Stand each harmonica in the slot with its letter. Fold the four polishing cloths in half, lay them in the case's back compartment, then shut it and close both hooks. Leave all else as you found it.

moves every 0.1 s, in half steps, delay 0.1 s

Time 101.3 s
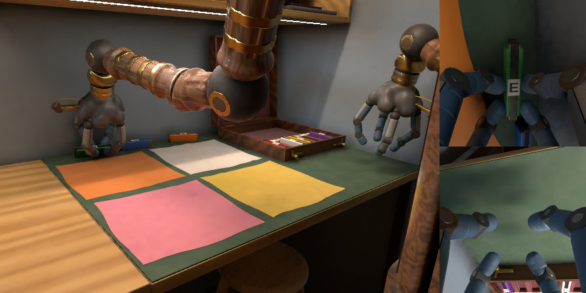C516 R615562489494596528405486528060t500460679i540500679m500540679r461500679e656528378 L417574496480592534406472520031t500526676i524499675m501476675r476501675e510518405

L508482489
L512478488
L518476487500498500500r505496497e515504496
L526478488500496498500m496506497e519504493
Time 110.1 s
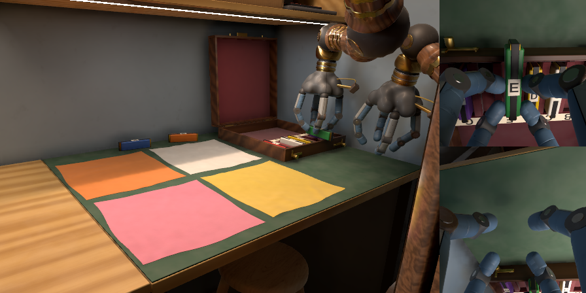C516 R614562489493596528405485529060t500460679i540500679m500540679r461500679e650546385 L580562529493600497489497401031t500526676i524500676m501475675r476500675e575489427

L493500505498498498500
L491500507498500498500
L491500507498500498500
L493500507498500498500
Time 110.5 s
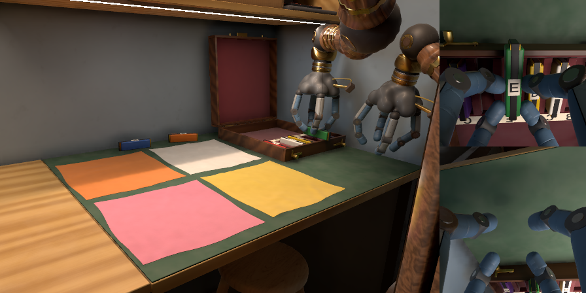C516 R614562489493596528405485529060t500460679i540500679m500540679r461500679e650546385 L578563531495600496490495401031t500526676i524500676m501475675r476500675e572487430

L493500505498500498500
L491498505
L491498505
L491498505
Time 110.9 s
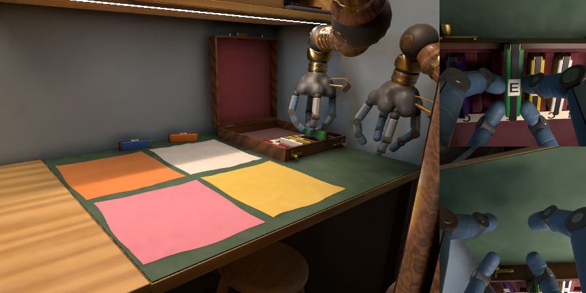C516 R614562489493596528405485529060t500460679i540500679m500540679r461500679e650546385 L577563533496600494490494401031t500526676i524500676m501475675r476500675e569485433

L493498505498500500500
L493498507
L491498507500500498500
L491500505500500498500
